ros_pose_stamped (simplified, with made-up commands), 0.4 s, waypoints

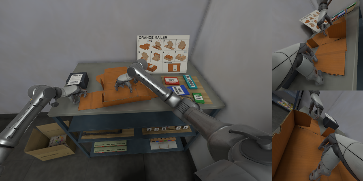R 708 -129 857, 2 1 -100, 51 86 2, 61, tips 10 -5 133, 14 96 135, 7 47 79, -11 44 70. L 721 146 850, 13 -22 -97, -50 83 -26, 19, tips 15 -25 123, 18 -74 124, 7 -47 80, -11 -44 71. Base. Head -19 44. Camera 127 -26 1409, 69 -24 -69, -32 -95 0
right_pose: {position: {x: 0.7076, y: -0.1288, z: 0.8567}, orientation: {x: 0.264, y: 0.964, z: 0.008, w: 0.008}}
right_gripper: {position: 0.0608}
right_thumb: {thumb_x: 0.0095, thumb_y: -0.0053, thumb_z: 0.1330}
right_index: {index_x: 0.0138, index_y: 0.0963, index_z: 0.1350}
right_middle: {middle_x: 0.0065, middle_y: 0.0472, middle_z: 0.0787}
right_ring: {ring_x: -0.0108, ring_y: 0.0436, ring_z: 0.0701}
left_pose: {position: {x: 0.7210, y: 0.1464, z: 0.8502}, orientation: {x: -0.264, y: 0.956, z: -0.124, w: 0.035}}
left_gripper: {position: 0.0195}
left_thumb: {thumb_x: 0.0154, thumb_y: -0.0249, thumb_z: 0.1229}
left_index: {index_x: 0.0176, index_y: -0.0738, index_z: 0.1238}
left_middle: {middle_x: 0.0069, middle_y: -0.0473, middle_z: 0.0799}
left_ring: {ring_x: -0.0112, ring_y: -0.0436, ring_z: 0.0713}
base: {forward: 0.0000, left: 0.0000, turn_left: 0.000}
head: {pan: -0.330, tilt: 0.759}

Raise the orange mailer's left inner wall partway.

right_pose: {position: {x: 0.7060, y: -0.1285, z: 0.8360}, orientation: {x: 0.260, y: 0.966, z: -0.001, w: -0.001}}
right_gripper: {position: 0.0458}
right_thumb: {thumb_x: 0.0105, thumb_y: 0.0019, thumb_z: 0.1341}
right_index: {index_x: 0.0158, index_y: 0.1001, index_z: 0.1356}
right_middle: {middle_x: 0.0065, middle_y: 0.0472, middle_z: 0.0784}
right_ring: {ring_x: -0.0108, ring_y: 0.0436, ring_z: 0.0699}
left_pose: {position: {x: 0.7212, y: 0.1376, z: 0.8661}, orientation: {x: -0.265, y: 0.955, z: -0.125, w: 0.034}}
left_gripper: {position: 0.0069}
left_thumb: {thumb_x: 0.0162, thumb_y: -0.0291, thumb_z: 0.1221}
left_index: {index_x: 0.0176, index_y: -0.0738, index_z: 0.1237}
left_middle: {middle_x: 0.0069, middle_y: -0.0472, middle_z: 0.0795}
left_ring: {ring_x: -0.0112, ring_y: -0.0435, ring_z: 0.0708}
head: {pan: -0.328, tilt: 0.759}
